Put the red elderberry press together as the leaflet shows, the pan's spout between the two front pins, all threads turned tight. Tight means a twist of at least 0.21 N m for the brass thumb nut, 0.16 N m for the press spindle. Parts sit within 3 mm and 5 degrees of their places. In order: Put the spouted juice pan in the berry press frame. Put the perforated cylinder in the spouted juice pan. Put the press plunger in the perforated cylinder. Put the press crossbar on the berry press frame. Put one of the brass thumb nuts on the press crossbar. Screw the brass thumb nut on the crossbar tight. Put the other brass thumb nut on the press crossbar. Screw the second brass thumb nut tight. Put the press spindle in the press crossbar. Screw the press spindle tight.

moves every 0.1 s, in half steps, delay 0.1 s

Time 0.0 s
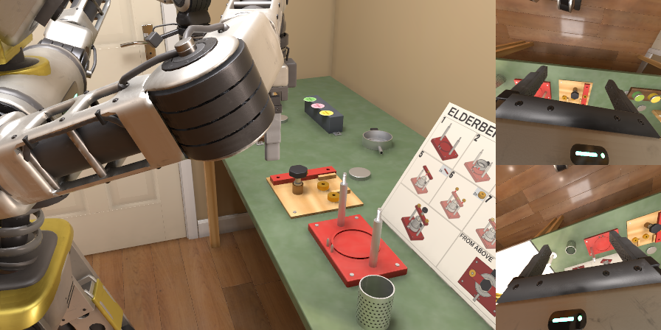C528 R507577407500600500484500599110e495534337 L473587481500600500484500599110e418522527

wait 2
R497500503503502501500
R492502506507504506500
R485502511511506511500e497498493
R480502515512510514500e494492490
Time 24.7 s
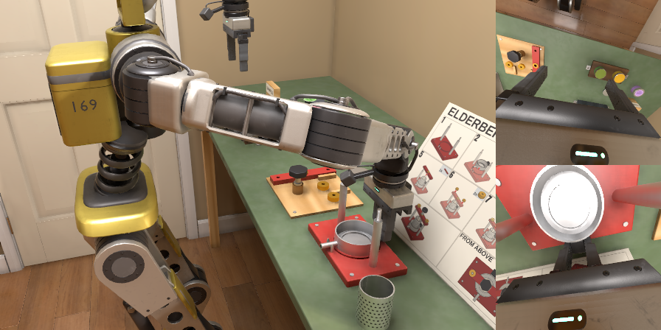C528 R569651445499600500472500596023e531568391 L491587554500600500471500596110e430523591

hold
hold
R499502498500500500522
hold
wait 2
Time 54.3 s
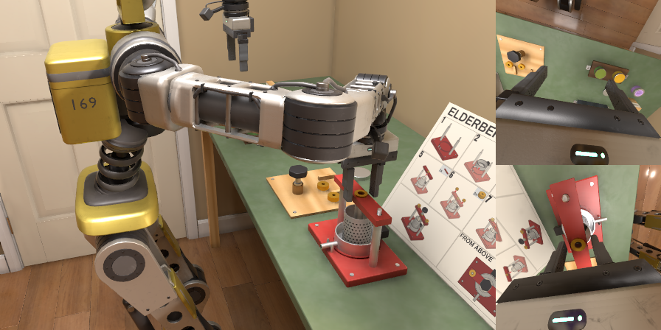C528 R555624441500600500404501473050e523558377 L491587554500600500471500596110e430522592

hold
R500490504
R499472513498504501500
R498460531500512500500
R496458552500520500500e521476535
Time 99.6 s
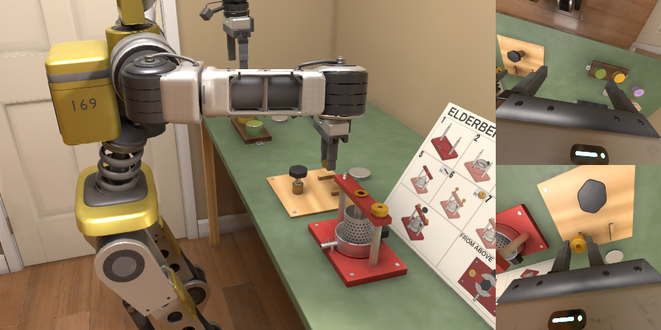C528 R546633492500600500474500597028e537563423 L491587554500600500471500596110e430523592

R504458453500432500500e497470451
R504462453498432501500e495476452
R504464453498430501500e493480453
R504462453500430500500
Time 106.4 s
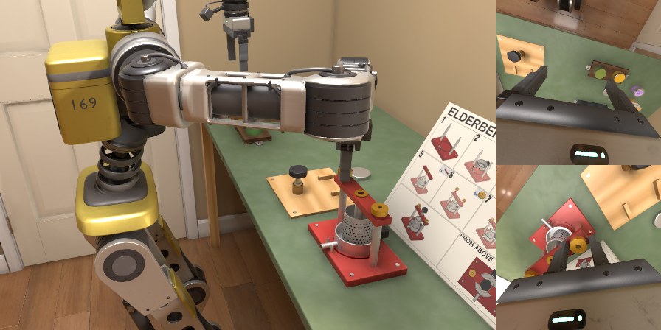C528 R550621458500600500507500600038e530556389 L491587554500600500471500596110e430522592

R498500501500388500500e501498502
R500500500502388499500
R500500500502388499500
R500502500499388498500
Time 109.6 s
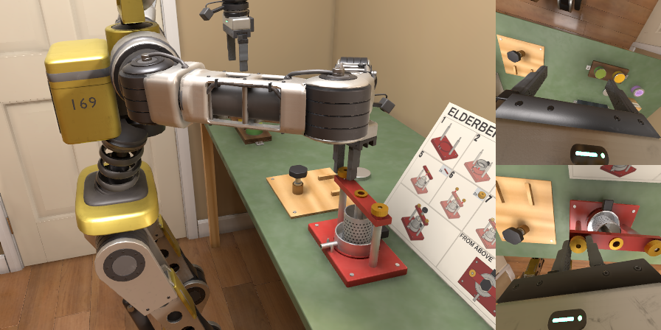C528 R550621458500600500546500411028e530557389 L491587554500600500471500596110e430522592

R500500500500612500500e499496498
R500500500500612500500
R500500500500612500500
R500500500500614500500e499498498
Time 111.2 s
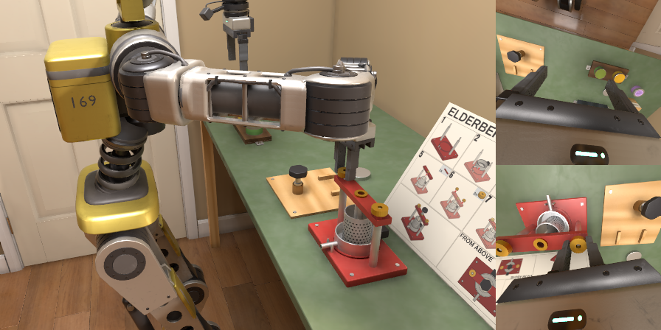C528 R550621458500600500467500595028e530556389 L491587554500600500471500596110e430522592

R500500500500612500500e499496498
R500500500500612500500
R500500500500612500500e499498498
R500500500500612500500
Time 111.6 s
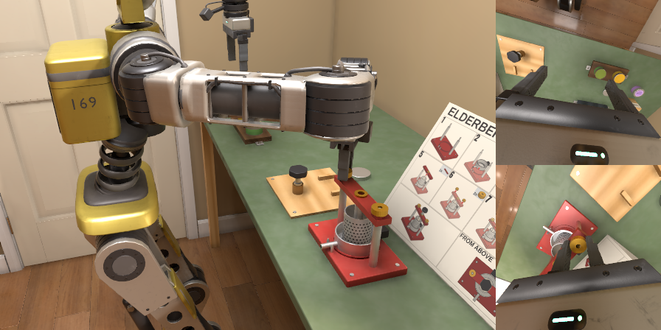C528 R550621458500600500557500582028e530556389 L491587554500600500471500596110e430522592

R500500500500612500500e499496498
R500500500500612500500
R500500500500588500500
R500500500500544500500
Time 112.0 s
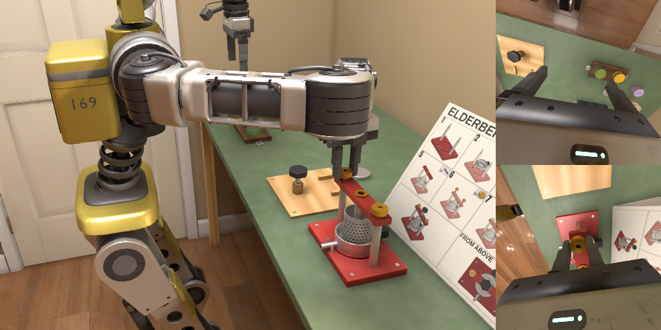C528 R550621458500600500597500525028e530556390 L491587554500600500471500596110e430522592

hold
hold
R500500500500500500510
hold
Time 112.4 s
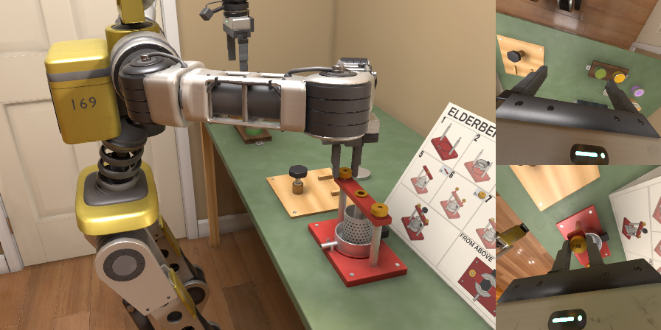C528 R550621458500600500600500506028e530556390 L491587554500600500471500596110e430522592

hold
hold
R500500500500492500500
R500500500500454500500e499496498
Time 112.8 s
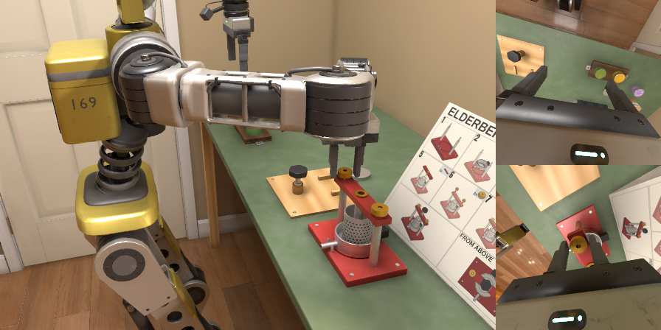C528 R550621458500600500600500506038e530556390 L491587554500600500471500596110e430522592

R500500500500414500500
R500500500500392500500
R500500500500388500500e499500498
R500500500500388500500
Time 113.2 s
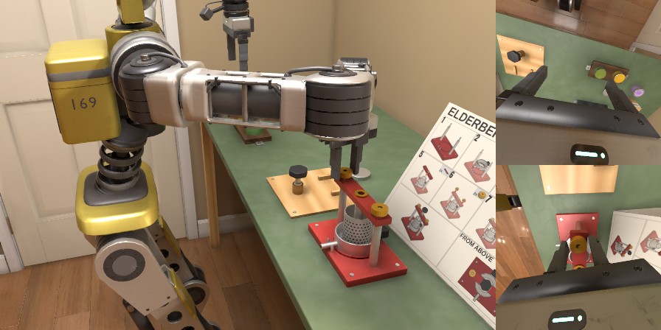C528 R550621458500600500583500555038e530556390 L491587554500600500471500596110e430522592

R500500500500388500500
R500500500500388500500e500498500
R500500500500388500500
R500500500500388500500
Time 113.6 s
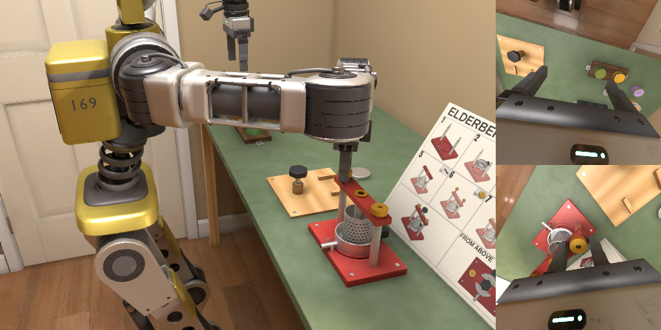C528 R550621458500600500516500599038e530556389 L491587554500600500471500596110e430522592

R500500500500388500500e499498498
R500500500500388500500
R500500500500388500500
R500500500500388500500
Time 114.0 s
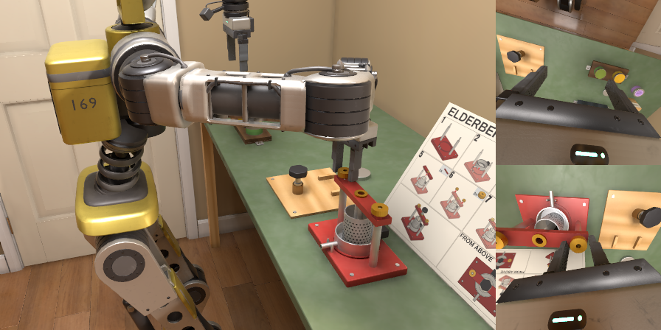C528 R550621458500600500431500572038e530557389 L491587554500600500471500596110e430522592

R500500500500388500500e500498500
R500500500500388500500
R500500500502388499500
R500500500502388499500e498500496
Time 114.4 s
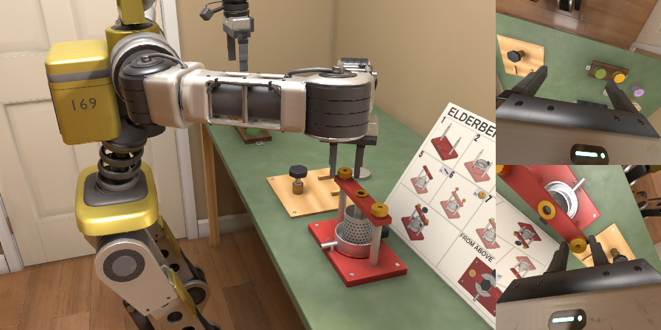C528 R550621458500600500400500509038e530557390 L491587554500600500471500596110e430522592

R500500500499388498500
R500500500499388498500
R500500500500388500500e499498498
R500500500500388500500
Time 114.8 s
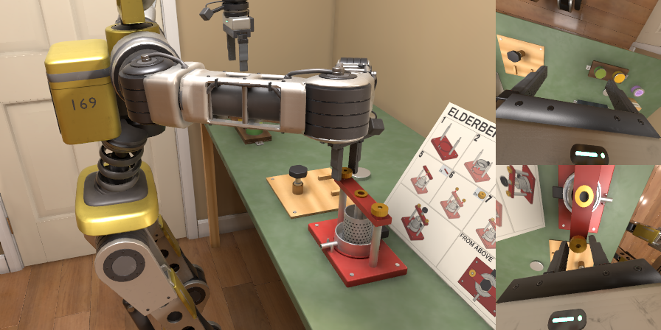C528 R550621459500600500426500433038e530557389 L491587554500600500471500596110e430522592

R500500500500388500500
R500500500500388500500
R500500500500388500500e500496500
R500500500502388499500
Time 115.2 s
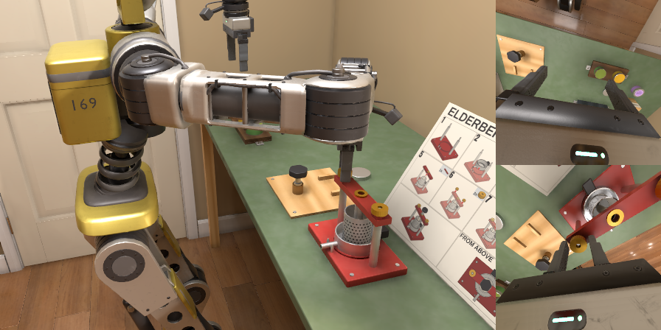C528 R550621458500600500498500400038e530557389 L491587554500600500471500596110e430522592

R500500500502388499500
R500500500499388498500
R500500500499396498500e500498500
R500500500500434500500
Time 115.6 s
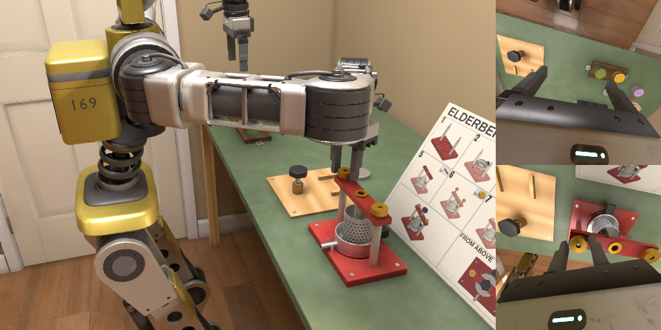C528 R550621458500600500572500431038e530557389 L491587554500600500471500596110e430522592

R500500500500474500500
hold
R500500500500500500462
hold
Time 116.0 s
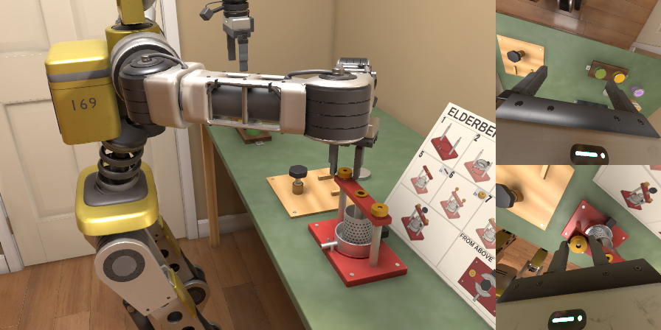C528 R550621458500600500590500455038e530557389 L491587554500600500471500596110e430522592

hold
hold
R500500500500508500500
R500500500501546502500
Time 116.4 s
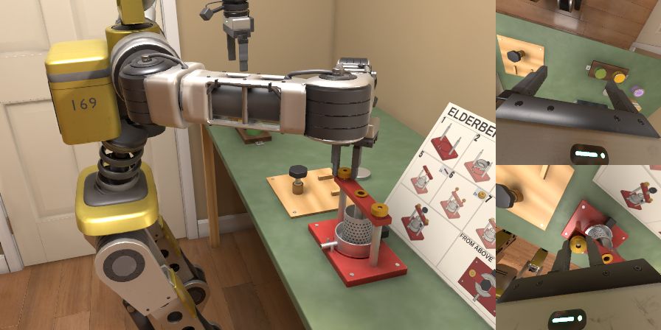C528 R550621458500600500589500455028e530557389 L491587554500600500471500596110e430522592

R500500500501588502500
R500500500500608500500e499496498
R500500500500612500500
R500500500500612500500
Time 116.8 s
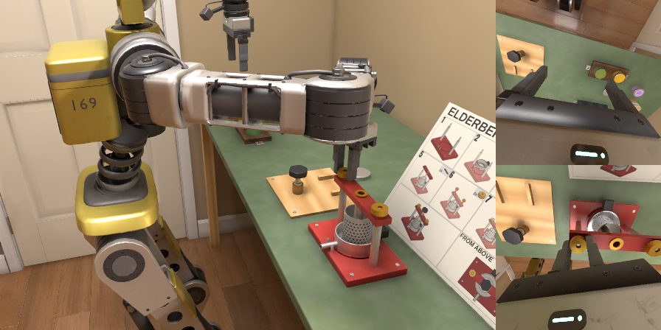C528 R550621458500600500546500411028e530557389 L491587554500600500471500596110e430522592

R500500500500612500500e500498500
R500500500501612502500
R500500500501612502500
R500500500500612500500e499496498
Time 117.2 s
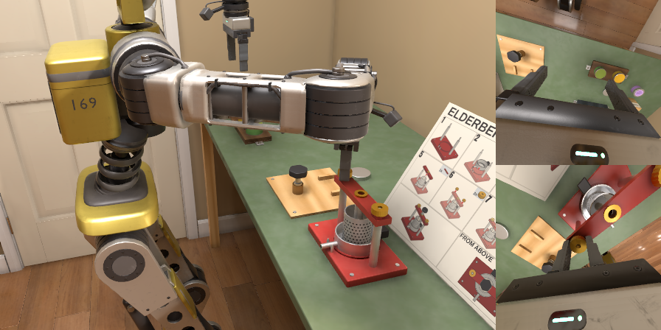C528 R550621458500600500466500406028e530557389 L491587554500600500471500596110e430522592

R500500500500612500500
R500500500500612500500
R500500500500612500500e499498498
R500500500500612500500
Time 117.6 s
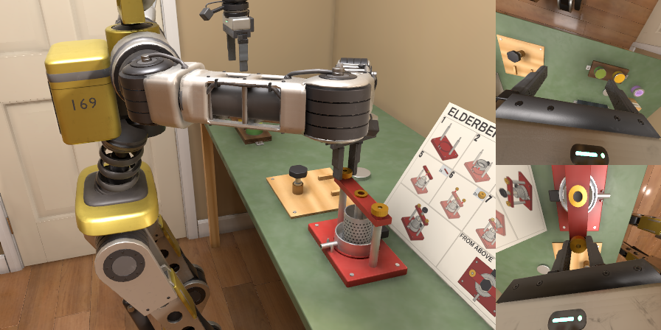C528 R550621458500600500408500461028e530557389 L491587554500600500471500596110e430522592

R500500500500612500500
R500500500501612502500e499498498
R500500500501614502500
R500500500500614500500
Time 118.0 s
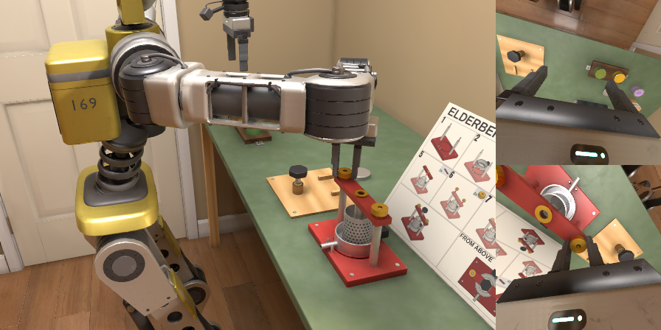C528 R550621458500600500409500541028e530557389 L491587554500600500471500596110e430522592

R500500500501612502500e500500500
R500500500501612502500
R500500500500612500500
R500500500500612500500e499498498
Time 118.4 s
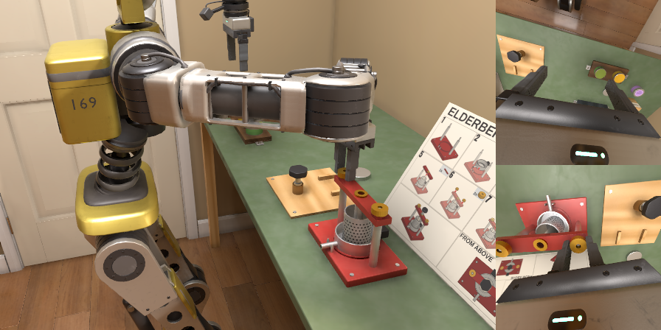C528 R550621458500600500478500598028e530557389 L491587554500600500471500596110e430522592

R500500500501612502500
R500500500500612500500e499496498
R500500500500612500500
R500500500500612500500
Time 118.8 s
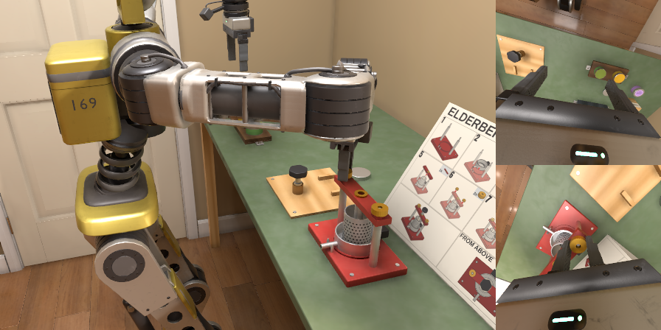C528 R550621458500600500547500588028e530556389 L491587554500600500471500596110e430522592

R500500500500612500500e499496498
R500500500500612500500
R500500500500606500500
R500500500500568500500
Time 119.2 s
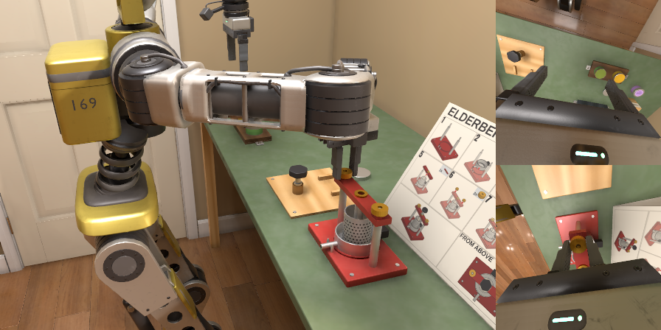C528 R550621458500600500597500526028e530556390 L491587554500600500471500596110e430522592

hold
R500500500500504500500
hold
hold
R500500500500500500510
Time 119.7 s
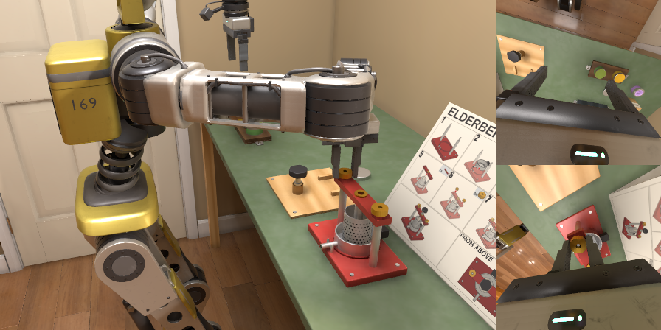C528 R550621458500600500600500506028e530556390 L491587554500600500471500596110e430522592

hold
R500500500500492500500
R500500500500454500500e499494498
R500500500500412500500
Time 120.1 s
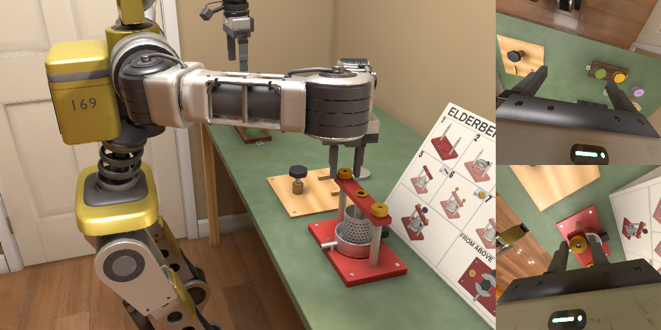C528 R550621458500600500600500508038e530556390 L491587554500600500471500596110e430522592

R500500500500392500500
R500500500500388500500
R500500500500388500500e499498498
R500500500500388500500
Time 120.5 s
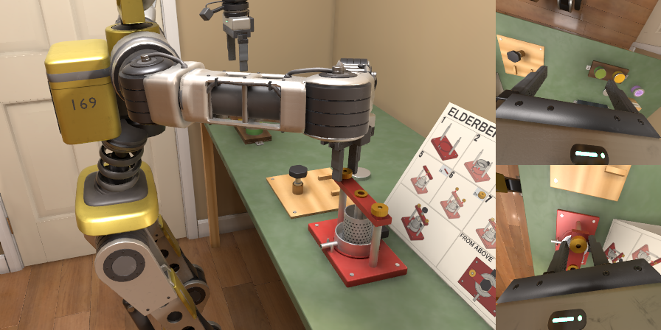C528 R550621458500600500570500571038e530557389 L491587554500600500471500596110e430522592

R500500500500388500500
R500500500500388500500e500498500
R500500500500388500500
R500500500500388500500
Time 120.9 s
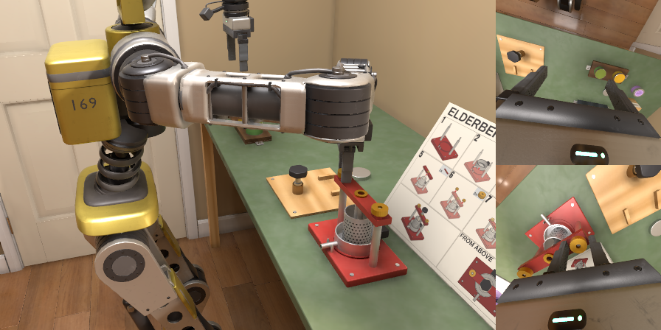C528 R550622458500600500496500600038e530556389 L491587554500600500471500596110e430522592

R500500500500388500500
R500500500500388500500e500496500
R500500500500388500500
R500500500500388500500
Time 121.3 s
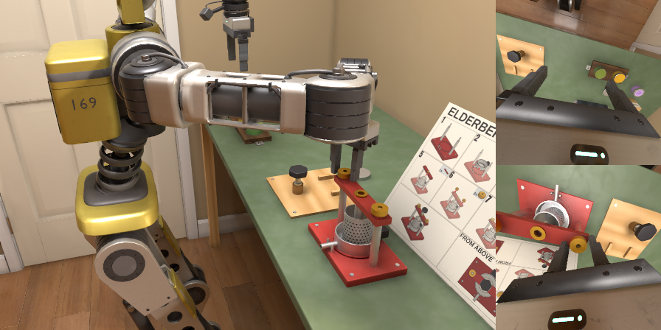C528 R550621458500600500418499557038e530556390 L491587554500600500471500596110e430522592

R500500500500388500500
R500500500502388499500e499500498
R500500500502388499500
R500500500499388498500
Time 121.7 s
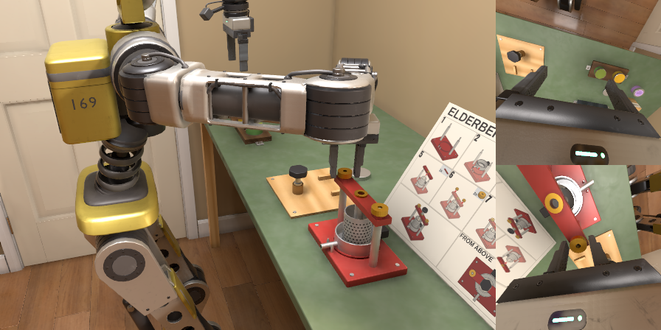C528 R550621458499600501401500488038e530557389 L491587554500600500471500596110e430522592

R500500500499388498500e500500500
R500500500500388500500
R500500500500388500500
R500500500500388500500e499498498
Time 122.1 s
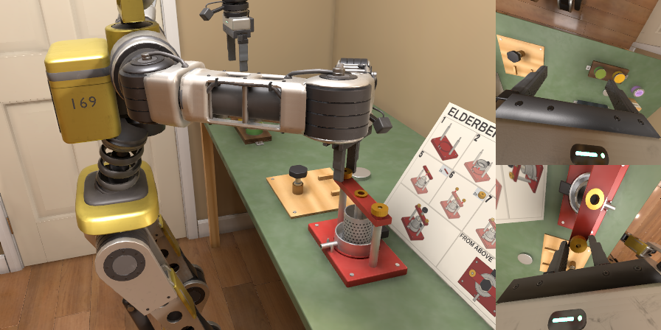C528 R550621458500600500441500419038e530557389 L491587554500600500471500596110e430522592

R500500500500388500500
R500500500500388500500
R500500500502388499500e499500498
R500500500502388499500
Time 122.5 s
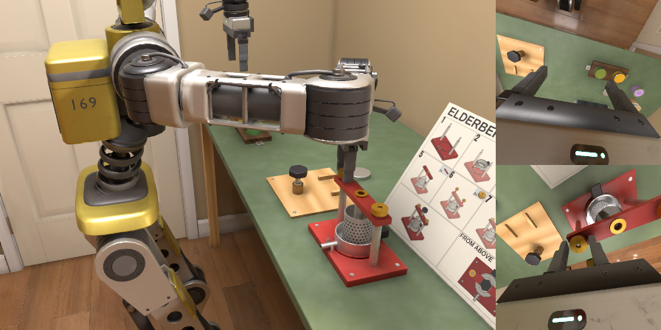C528 R550621458500600500519500402038e530557390 L491587554500600500471500596110e430522592

R500500500500388500500
R500500500499396498500e500500500
R500500500500434500500
R500500500500474500500
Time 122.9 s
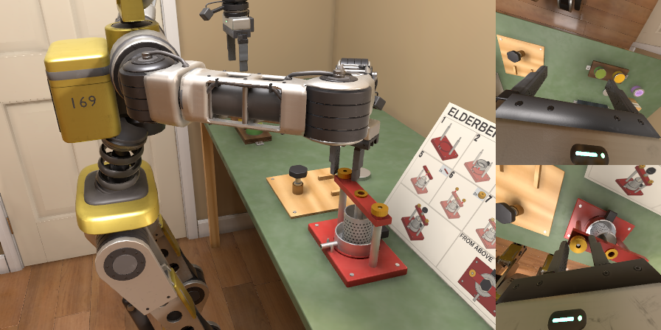C528 R550621458500600500584500445038e530557389 L491587554500600500471500596110e431521592

hold
R500500500500500500462
hold
hold
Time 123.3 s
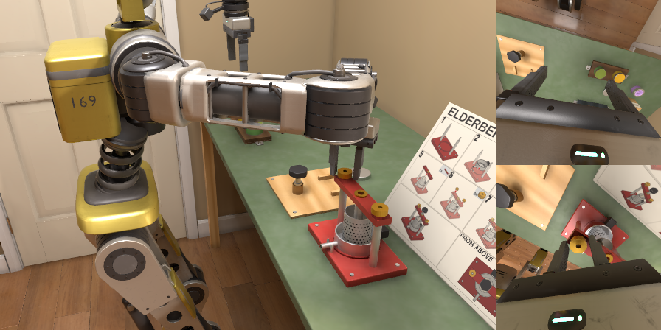C528 R550621458500600500590500456028e530557389 L491587554500600500471500596110e431521592

hold
R500500500500508500500
R500500500500546500500
R500500500500588500500e499498498
